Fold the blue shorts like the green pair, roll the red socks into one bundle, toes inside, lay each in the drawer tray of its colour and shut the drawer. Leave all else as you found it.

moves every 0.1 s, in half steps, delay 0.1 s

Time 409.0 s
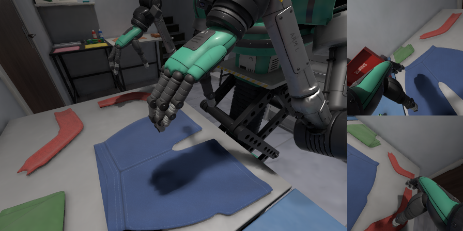C535 R459546394500600500409500459096t515488623i521606624m504606625r487607622l472604602e511564446 L502541312500600500591500540096t515512623i521394624m504394625r487393622l472396602e576559310

hold
B499502497
B495508489
B490516478
B485525466
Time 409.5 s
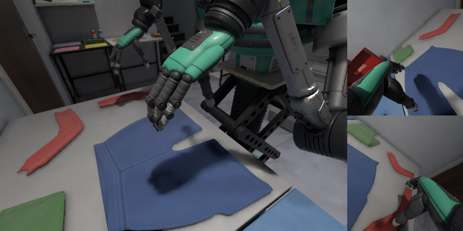C535 R460547395501600500408501460096t515488623i521606624m504606625r487607622l472604602e513564446 L501541313500600500592500539096t515512623i521394624m504394625r487393622l472396602e576559309

B481532457
B478538449
B477542443
B476545439
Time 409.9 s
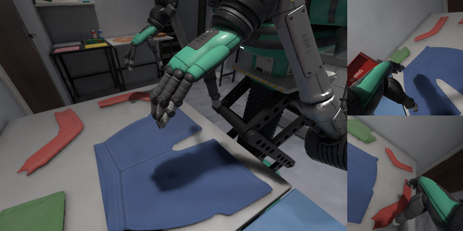C535 R473546400500600500404500472096t515488623i521606624m504606625r487607622l472604602e529564445 L504541313500600500596500527096t515512623i521394624m504394625r487393622l472396602e577559301

R499500498 B475545439
B475544441
B477541445
B479536451
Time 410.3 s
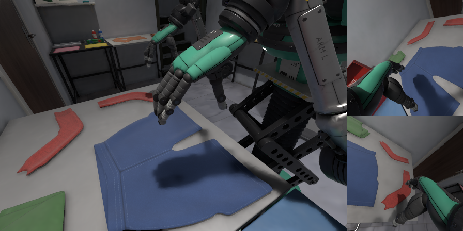C535 R490546404500600500401500489096t515488623i521606624m504606625r487607622l472604602e553564439 L506541313500600500599500510096t515512623i521394624m504394625r487393622l472396602e576559290

B483529459
B487522469
B492514481
hold
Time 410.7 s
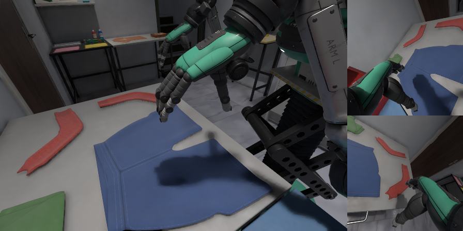C535 R501546405500600500400500499096t515488623i521606624m504606625r487607622l472604602e569564433 L507541313500600500600500500096t515512623i521394624m504394625r487393622l472396602e574559282

hold
hold
hold
hold
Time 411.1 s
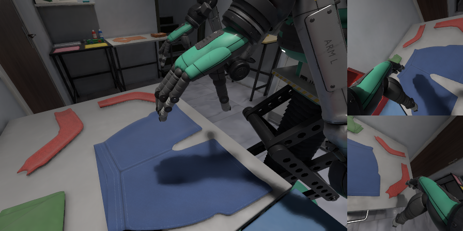C535 R501547406500600500400500500096t515488623i521606624m504606625r487607622l472604602e571564432 L507541314500600500600500499096t515512623i521394624m504394625r487393622l472396602e574559281

R500498494500496500500t500501500i500499500m500499500r500499500l500499500e498498507 L492500501500502500500t500499500i500501500m500501500r500501500l500501500e496494493
R499500490500490500500t500506501i500494501m500493500r500493500l500495503e495496516 L481500506500506500500t500494501i500506501m500507500r500507500l500505503e489488487
R495500485500482500500t500511501i500489501m500488500r500488500l500492504e493492523 L467502509500510500500t500489501i500511501m500512500r500512500l500508504e484480478
R494502481500476500500t500515501i500486501m500488500r500488500e493494517 L458504512500512500500t500485501i500514501m500512500r500512500e480474471
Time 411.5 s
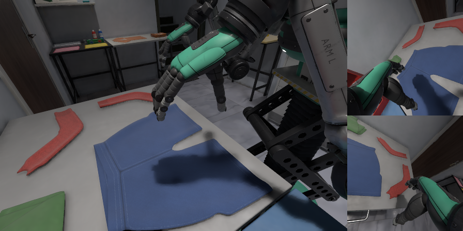C535 R501546404500600500400500493090t515494624i521599625m504599625r488599622l472600605e570563435 L504541315500600500600500495090t515506624i521401625m504401625r488400622l472400605e572557278

R494502475500470500500t500513500i500488500m500488500r500488500l501493503e494496508 L447504513500516500500t500487500i500512500m500512500r500512500l501507503e474470473
R495504470500466500500t500512500i500489500m500488500r500488500l501493503 L441506513501518502500t500488500i500511500m500512500r500512500l501507503e471478488
R493504471500464500500t500503500i500499500m500499500r500494500l500492502 L439508513501518502500t500497500i500501500m500501500r500506500l500508502
R493506473498464501500t500514500i500494500m500496500r500494500l500491501 L440510515501518502500t500486500i500506500m500504500r500506500l500509501
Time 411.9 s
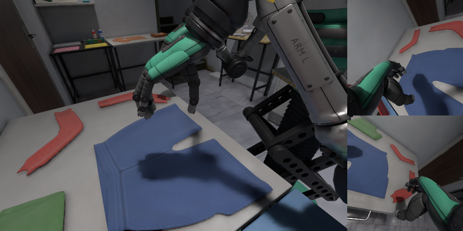C535 R500547398501600501404501471062t515509624i521585626m504586625r488585622l473590609e568562436 L493543317500600500599500484062t515491624i521415626m504414625r488415622l473410609e566552276

R494506475498464501500t500503500i500496500m500496500r500497500l500495500 L442512517501520502500t500497500i500504500m500504500l500505500
R494508475498464501500l500498500 L444512516501520502500l500503500
R494510475500464500500t500504500i500497500l500499500 L448514515501518502500t500497500i500503500m500501500l500501500
R494510477500464500500t500499500i500499500m500499500 L448514515501518502500t500501500i500501500m500502500
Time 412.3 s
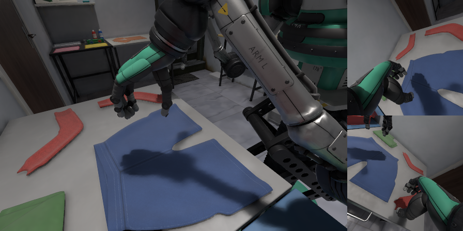C535 R498549393500600500415500448053t515514625i521581626m504582625r488582622l473584609e567561436 L481545320500600500596500471054t515486624i521419626m504417625r488418622l473416609e560550278

R495510478500464500500m500499500 L450516514500520500500
R496512480498466501500i500501500 L452518514500520500500i500499500m500501500
R496514480498466501500 L454518513503518501500
R496514480500464500500 L456520512501518502500
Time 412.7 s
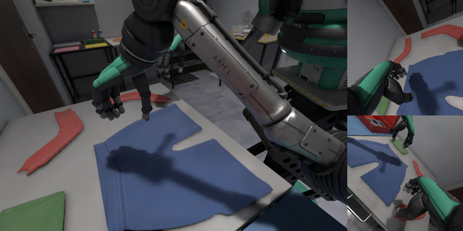C535 R497552389500600500430500428053t515513624i521581626m504582625r488582622l473584609e565560436 L471549323501600500591499458054t515487624i521419626m504419625r488418622l473416609e555547281

R496514482500464500500 L458520512501518502500
R495514485500464500500 L459520511501520502500
R496516487500464500500 L462520512501520502500
R498516488500464500500 L464520512500518500500
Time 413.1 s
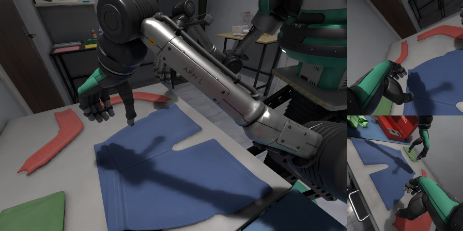C535 R496555385500600501451501413054t515513624i521581626m504582625r488582622l473584609e563559437 L463553325500600500584500446054t515487624i521419626m504418625r488418622l473416609e551545284

R498518488500464500500 L466522511500518500500
R499518490500464500500e486488509 L468522511501518502500
R498516492498464501500e483484520 L470524510501520502500
R498518494498466501500e485484518 L470522510501520502500
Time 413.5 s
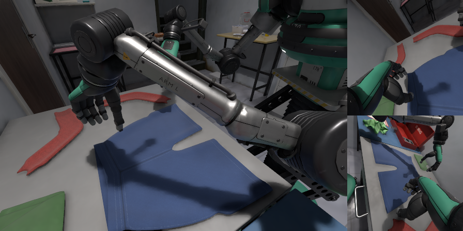C535 R496558384500600501472501404054t515513624i521581626m504582625r488582622l473584609e561557437 L457557327500600500578500437054t515487624i521419626m504418625r488418622l473416609e547543286

R499518496499466498500 L471524509500518500500
R501520496500464500500 L473522509500518500500
R499520498500464500500e484484509 L477526507500518500500
R500522500500464500500e483480518 L480526509501518502500
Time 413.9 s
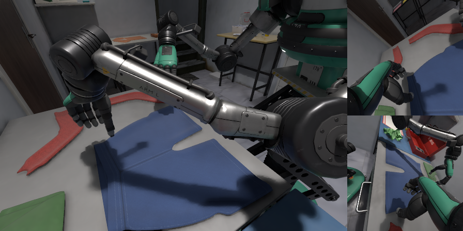C535 R496562382500600500500500400054t515513624i521581626m504582625r488582622l473584609e557554440 L450562329501600500567500426054t515487624i521419626m504418625r488418622l473416609e542538291

R501526502500466500500e483482514 L480528509501520502500
R500532500500464500500e487488504 L482532508500520500500
R500534500500464500500e485486505 L483534506500520500500
R500536500499464498500e482482510 L485536507500518500500
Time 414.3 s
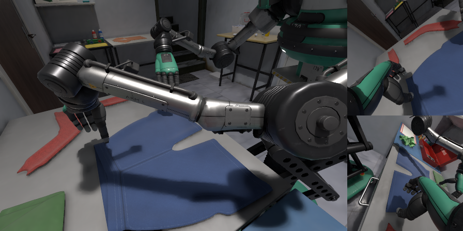C535 R496568383500600501522501402054t515513624i521581626m504582625r488582622l473584609e554551442 L447568331501600500558500418054t515487624i521419626m504418625r488418622l473416609e539536294

R500534500500468500500e485484505 L487534506501516502500
R500530500500474500500 L489528506501514502500
R502522499500480500500 L494522502500512500500
R502516499500486500500 L497514503500508500500
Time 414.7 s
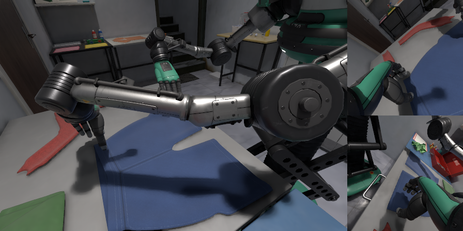C535 R496575383500600501543500410054t515513624i521581626m504582625r488582622l473584609e551548442 L444575332500600501548500412054t515487624i521419626m504418625r488418622l473416609e535531299

R502508499500492500500 L498508501
R500502500 L500502500
hold
hold
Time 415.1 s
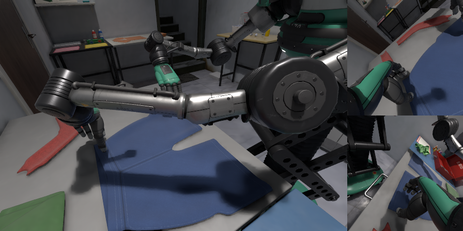C535 R496576383500600501546500411054t515513624i521581626m504582625r488582622l473584609e551548442 L444576332500600500546500411054t515487624i521419626m504418625r488418622l473416609e535530300

hold
R500502500 L500502500
R500506500 L500506500
R500512500 L501512502
R499516498 L501516502
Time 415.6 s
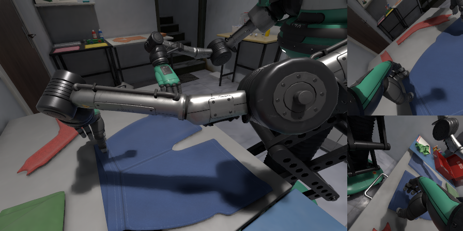C535 R496577383500600501546500411054t515513624i521581626m504582625r488582622l473584609e551548442 L444577332500600500546500411054t515487624i521419626m504418625r488418622l473416609e535530300

R499520498 L503520501
R499520498 L502520499
R500520500 L502520499
R500518500 L500518500
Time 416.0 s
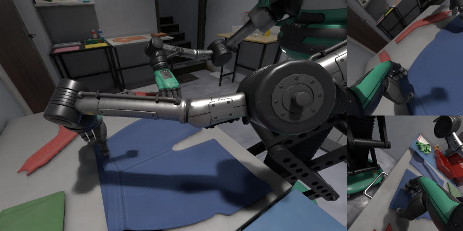C535 R495581382500600501546500411054t515513624i521581626m504582625r488582622l473584609e551549441 L444581332500600500546500411054t515487624i521419626m504418625r488418622l473416609e535531301

R502514499 L501514502
R502510499 L500508500
L502508499
hold
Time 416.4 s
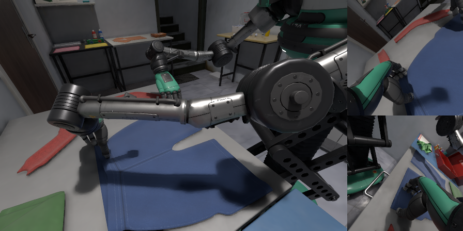C535 R496584382500600501546500411054t515513624i521581626m504582625r488582622l473584609e552549441 L444582332500600500547500411055t515488624i521419626m504419625r488418622l473416609e535531301

hold
R497504499
R496506499
R497506499
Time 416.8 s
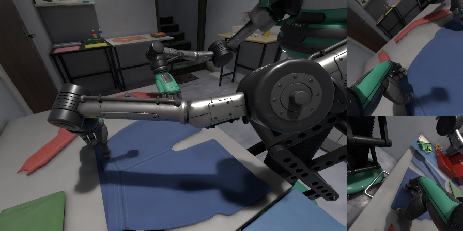C535 R496584382500600501546500411054t515513624i521581626m504581625r488582622l473584609e552549441 L444582332500600500547500411055t515488624i521419626m504419625r488418622l473416609e535531301

hold
R498504501500500500500
Lt501499500
Li500499499
R499504498t500505500i500495500m500495500r500495500l500494500 L501508497t501495500i500505500m500505500r500505500l500506500
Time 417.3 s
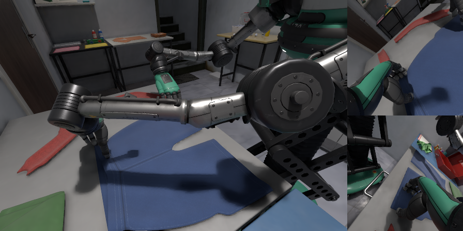C535 R495584382500600500546500411054t515513624i521581626m504581625r488582622l473584609e552549441 L444582332500600500547500412055t515488624i521419626m504419625r488418622l473416609e535531301

R501504497 L503508495
R501504496t500505500i500495500m500495500r500495500l500494500 Lt500495500i500505500m500505500r500505500l500506500
R501506496t500504500i500495500m500495500r500495500l500494500 L503508495t500495500i500505500m500505500r500505500l500506500
R501506496t500504500i500495500m500495500r500495500l500494500 L504508494i500505500m500505500r500505500l500506500
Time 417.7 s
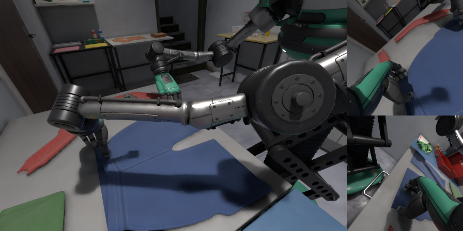C535 R496584381500600500546500411043t515518625i521576626m504576625r488576622l472576609e552549440 L444582331500600500546500411046t515485624i521424625m504424625r488424622l473424609e535531301

R503504495t500504500i500494500m500495500r500495500l500494500 L504508492t500495500i500505500m500505500r500505500l500506500
Rt500504500i500494500m500495500r500495500l500495500 L504508492t501495500i500505500m500505500r500505500l500505500
R501506496t500505500i500494500m500495500r500495500l500495500 L504508492t501495500i500505500m500505500r500505500l500505500
R501506496t500505500i500494500m500495500r500495500l500495500 L504508492t500495500i500505500m500505500r500505500l500505500
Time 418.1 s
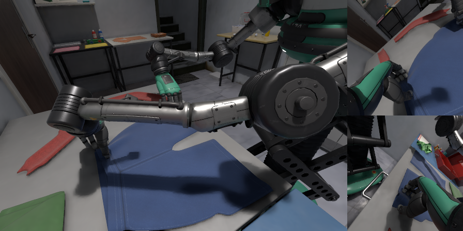C535 R496584380500600500546500411033t515523625i521570626m504570625r488569622l472568609e552550440 L445582330500600500546500411036t515480624i521430626m504431625r488431622l472432609e536532299

R503506495t500505500i500494500m500495500r500495500l500495500 L502508493t500495500i500506500m500505500r500505500l500505500
R503506497t500505500i500494500m500495500r500495500l500495500 L502508493t500495500i500506500m500505500r500505500l500505500
R503506497t500506500i500493500m500495500r500495500l500495500 L504508492t500495500i500506500m500505500r500505500l500505500
R501506497t500506500i500493500m500495500r500495500l500495500 L504508492t500495500i500507500m500505500r500505500l500505500
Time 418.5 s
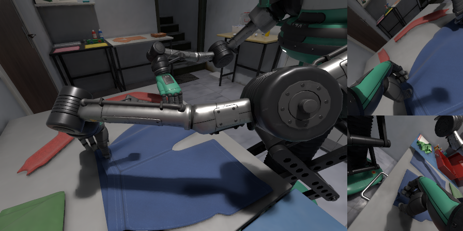C535 R497584379500600500546500411023t515527625i521565626m504565625r488564622l472563609e552550440 L445582329500600500546501411026t515477624i521435626m504436625r488437622l472437609e536533299

R501506496t500506500i500493500m500495500r500494500l500495500 L504508492t500495500i500507499m500505500r500505500l500505500
R501506497t500506500i500492499m500495500r500494500l500495500 L502508493t500495500i500508499m500505500r500505500l500505500
R503506497t500506500i500492499m500495500r500494500l500495500 L502508493t500494500i500507499m500505500r500505500l500505500
R503506497t500506499i500492499m500495500r500494500l500495500 L502508493t500494500i500506500m500505500r500506500l500505500
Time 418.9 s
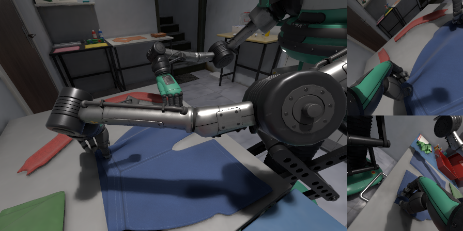C535 R497584378500600500546500411008t515535625i521557626m504558625r488556622l472555609e552550439 L446582328500600500546500411013t515471625i521444626m504443625r488444622l472444609e537534298

R503506495t500507500m500495500r500494500l501495500 L504508492t500494500i500506500m500505500r500506500l501505500
Rt500507500i500493499m500495500r500494499l501495500 Lt500494500i500506500m500505500r500506500l501505500
Rt501503499i500498499m500494500r500494499 Lt500493499i500507498m500506499r500506500
Rm500494499 Lt500494499m500506499
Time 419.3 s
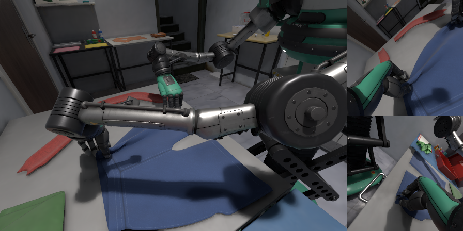C535 R498584377500600500546500411002t514536626i521553626m504553626r487549622l473550609e552550439 L446582328500600500546501411005t515468625i522449626m504448626r487451622l473450609e538534297

Rm500493499 Lt501491498i499506498m500503499
Rt501514496i500494498m500498498 Lt502477493i498512496m500506497r500501499
Rt503527491i499488495m500496497 Lt504466486i497518492m501509495
Rt504538484i498482492m501493495 Lt505463483i497521490m501510494
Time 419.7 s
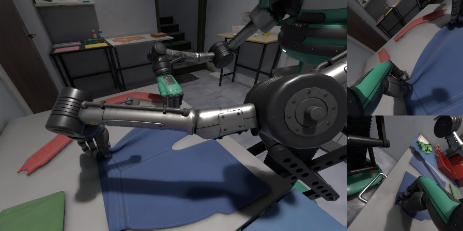C535 R498584377500600500546500411001t514534626i521550625m504551625r487547622l473549609e552550439 L446582328500600500546500411003t515466625i521449626m504449626r487452622l473451609e538534297

Rt505540481i498481491
hold
hold
Rm500491495
R501502502t505538482 L501506497
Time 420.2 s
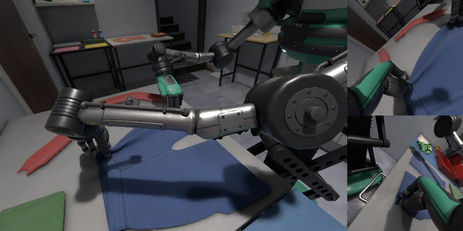C535 R498584377500600500546500411000t514537625i520552626m504552625r487547622l473549609e552550439 L446582327500600500546500411002t515465625i522449626m505449626r487452622l473451609e538534297

R502496499 L501502497
R502484499 L501498497
R503472497 L501490496
R504460492 L502482493
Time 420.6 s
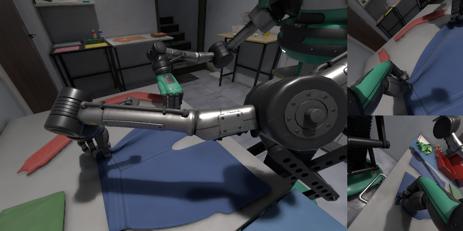C535 R498581377500600500546500411000t514537625i520552626m503552625r487548622l473549609e552550439 L447582327500600500546500411002t515465625i522449626m505449626r487452622l473451609e538535296

R507454489 L504476492
R510452484 L505476490
R510452480e485482505 L505478490
R513454477e482478508 L506480487
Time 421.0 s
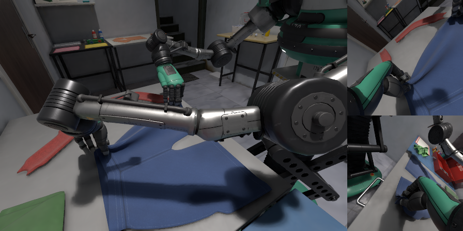C535 R499572374500600500546500411000t514538625i520552626m503552625r487548622l473549609e549548439 L447577325500600500546500411002t515465625i522449626m505449626r487452622l473451609e539535294

R515456474 L506480487
R517460469 L508482485
R519462467e484484497 L507482483
R518464465e481480500 L509484482
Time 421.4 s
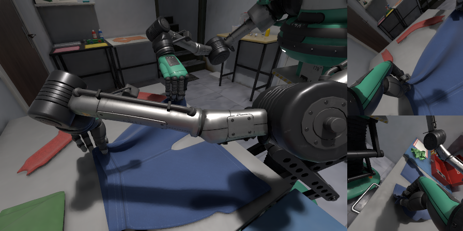C535 R502565369500600500546500411000t514538625i520552626m503552625r487547622l473549609e547545438 L449574323500600500546500411002t515465625i522449626m505449626r487452622l473451609e539535292

R520466464503500501500 L509486482501500502500
R521470462503500501500 L511488482503500501500
R522474459505500503500 L510488480505500503500
R524476457505500503500 L512488477505500503500
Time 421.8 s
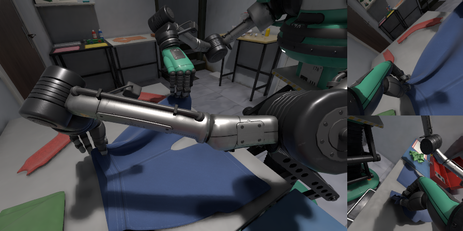C535 R506558361499600502546502411000t514537625i520552626m503552625r487547622l473549609e544542437 L451571319499600502546502411002t515465625i522449626m505449626r487452622l473451609e541536289

R523478455506500504500e486486475 L512490477505500503500
R523480455506500504500e482478483 L512492477505500503500
R525484454506500504500e477470488 L512492479505500503500
R525488454505500503500e477468487 L512494479505500503500
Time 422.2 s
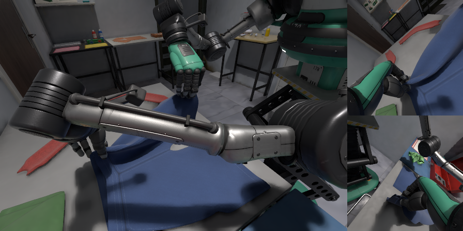C535 R511554351496600507546508412000t514537625i520552626m503552625r487547622l473549609e539538431 L453569315497600506546507412002t515465625i522449626m505449626r487452622l473451609e545538285

R525490454505500503500e476466485 L512496477505500503500
R524492452505500503500e477466482 L512496477505500503500
R526496451508500504500e481472475 L512500479505500503500
R526500451508500504500e487482466 L512500477505500503500
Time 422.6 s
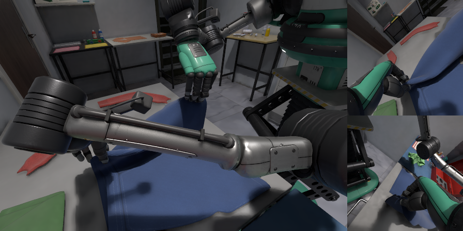C535 R515552343495599511546513412000t514537625i520552626m503552625r487547622l473549609e536533429 L455568311495599509546510412002t515465625i522449626m505449626r487452622l473451609e547540283

R527502453506500504500 L512500477507500502500
R525506454506500504500 L512502477507500502500
R525508454506500504500 L510502480505500503500
R524510457505500503500 L510506480505500503500
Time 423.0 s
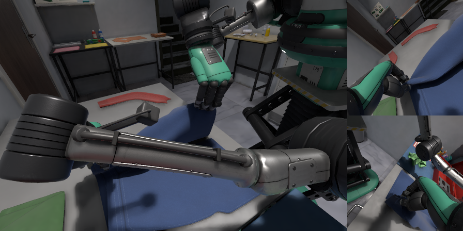C535 R520553334492598516545519413000t514537625i520552626m503552625r487547622l473549609e534530421 L457569307493599513546515412002t515465625i522449626m505449626r487452622l473451609e550542280

R521512462505500503500 L509506482505500503500
R515510470505500503500 L508506487
R512510477503500503500e496488482 L506504492503500501500
R508506487e496486493 L503502495
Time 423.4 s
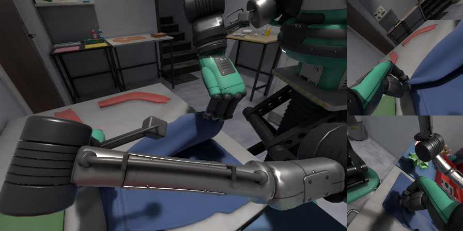C535 R524556326490597520545523414000t514538625i520552626m503552625r487547621l473549609e534529414 L459570303492598516545518413002t515465625i522449626m505449626r487452622l473451609e552543278

L501500497
R502500499500500500500
hold
hold
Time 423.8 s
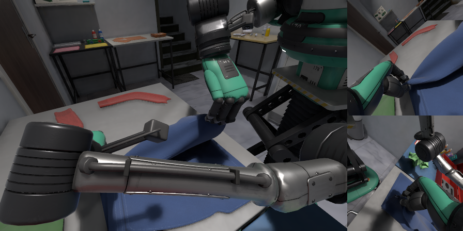C535 R524556325489597521545523414000t514538625i520552626m503552625r487547621l473549609e533527413 L459570303492598517545519413002t515465625i522449626m505449626r487452622l473451609e553543278

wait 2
R504500494 L501500497503500501500
R507504489503500501500e495488491 L503502495
R512510479505500503500e491476486 L505504490505500503500
R515514474507500502500e490468482 L508506487506500504500
